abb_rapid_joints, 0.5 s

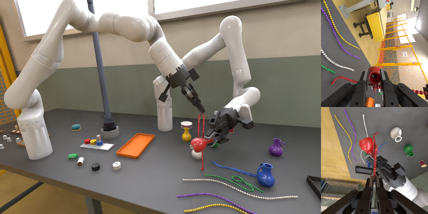R joints 73 43 34 70 -38 41 30, 476 289 253, 32 48 -82, -87 49 -5, 4. L joints -48 55 -14 110 -63 68 -101, 506 319 145, 35 -89 -30, -6 -34 94, 24. Camera 883 -5 397, -90 34 -28, 36 93 -5
T_ROB_R: MoveAbsJ [72.9,42.6,34.0,69.8,-37.8,41.1,29.9], vmax, fine, tool0;
T_ROB_R: g_MoveTo 4.4;
T_ROB_L: MoveAbsJ [-47.8,54.6,-14.3,109.5,-63.1,68.2,-100.8], vmax, fine, tool0;
T_ROB_L: g_MoveTo 23.5;

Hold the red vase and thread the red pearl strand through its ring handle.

T_ROB_R: MoveAbsJ [72.9,42.6,34.0,69.8,-37.7,41.2,29.9], vmax, fine, tool0;
T_ROB_R: g_MoveTo 0.0;
T_ROB_L: MoveAbsJ [-47.8,54.6,-14.3,109.5,-63.1,68.3,-100.8], vmax, fine, tool0;
T_ROB_L: g_MoveTo 0.3;
